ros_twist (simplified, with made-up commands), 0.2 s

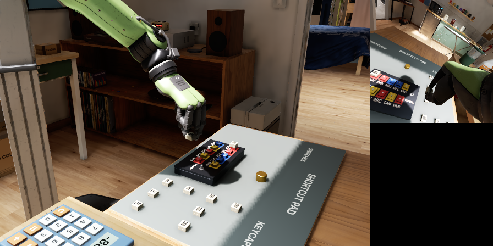R 229 -547 139, 6 1 -100, 37 -93 1, 5, tips 15 33 124, 15 61 126, 6 44 65, -10 42 57. Base. Camera -91 -1170 445, 41 83 -37, 90 -44 0

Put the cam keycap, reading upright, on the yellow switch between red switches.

twist: {linear: {x: 0.038, y: 0.030, z: -0.027}, angular: {x: -0.05, y: 0.03, z: -0.69}}
gripper: {position: 0.000}
thumb: {thumb_x: 0.000, thumb_y: 0.000, thumb_z: 0.000}
index: {index_x: 0.000, index_y: 0.000, index_z: 0.000}
middle: {middle_x: 0.000, middle_y: 0.000, middle_z: 0.000}
ring: {ring_x: 0.000, ring_y: 0.000, ring_z: 0.000}
cmd_vel: {linear: {x: 0.000, y: 0.000}, angular: {z: 0.00}}
